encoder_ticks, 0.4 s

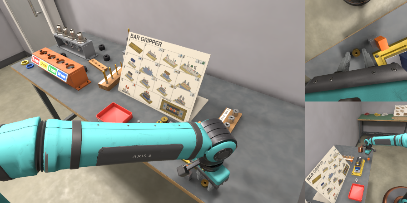R joints 53 0 112 0 68 -19, 409 -455 24, 0 0 -100, 56 83 0, 36. Camera 90 -457 666, 66 32 -68, 37 -93 -9
2646,2048,3324,2048,2819,1837,36

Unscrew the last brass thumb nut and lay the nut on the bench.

2639,2034,3284,2048,2874,1876,36
